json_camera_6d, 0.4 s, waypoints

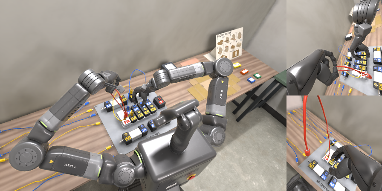R -25 45 960, -14 85 50, -72 -44 54, 30, tips 14 24 124, 24 69 125, 6 69 125, -10 40 66, -21 39 59. L -145 -34 819, -4 49 87, -29 83 -48, 0, tips 20 -39 107, 23 -52 108, 7 -45 63, -10 -43 56, -22 -42 51. Base. Camera 1863, 10 -64 -76
{"right": {"position": [-0.025, 0.045, 0.960], "rotation": [-0.682, 0.284, -0.674, -0.718, -0.439, 0.541], "gripper": 0.030, "thumb": [0.014, 0.024, 0.124], "index": [0.024, 0.069, 0.125], "middle": [0.006, 0.069, 0.125], "ring": [-0.010, 0.040, 0.066], "little": [-0.021, 0.039, 0.059]}, "left": {"position": [-0.145, -0.034, 0.819], "rotation": [0.955, 0.274, -0.113, -0.294, 0.825, -0.483], "gripper": 0.000, "thumb": [0.020, -0.039, 0.107], "index": [0.023, -0.052, 0.108], "middle": [0.007, -0.045, 0.063], "ring": [-0.010, -0.043, 0.056], "little": [-0.022, -0.042, 0.051]}, "base": [0.000, 0.000, 0.000]}

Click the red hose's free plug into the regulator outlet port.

{"right": {"position": [-0.061, 0.078, 0.927], "rotation": [-0.688, 0.276, -0.671, -0.712, -0.436, 0.551], "gripper": 0.030, "thumb": [0.015, 0.024, 0.124], "index": [0.024, 0.070, 0.125], "middle": [0.006, 0.070, 0.125], "ring": [-0.010, 0.040, 0.065], "little": [-0.021, 0.039, 0.060]}, "left": {"position": [-0.147, -0.033, 0.818], "rotation": [0.955, 0.273, -0.114, -0.294, 0.825, -0.482], "gripper": 0.000, "thumb": [0.018, -0.048, 0.102], "index": [0.020, -0.045, 0.103], "middle": [0.007, -0.044, 0.064], "ring": [-0.010, -0.042, 0.056], "little": [-0.022, -0.042, 0.051]}, "base": [0.000, 0.000, 0.000]}
